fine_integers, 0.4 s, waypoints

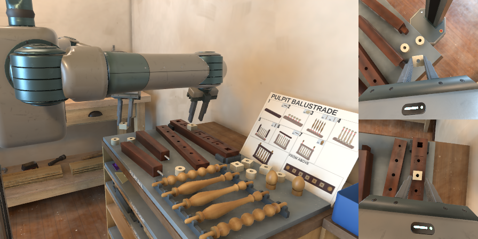R 718 156 117, 3 37 -93, 100 -5 1, 44. L 424 310 86, -21 -31 -93, -80 60 -1, 35. Base. Camera 33 -869 497, 48 82 -30, 87 -50 3
71790,15551,11681,-20673,-19690,-4086,4412,42449,31031,8620,12538,-24950,2580,3496,0,0,0

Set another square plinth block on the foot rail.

73698,-1615,12000,-25105,-14718,-4924,4419,58878,27275,11690,16830,-22458,4235,2170,3,-26,-3
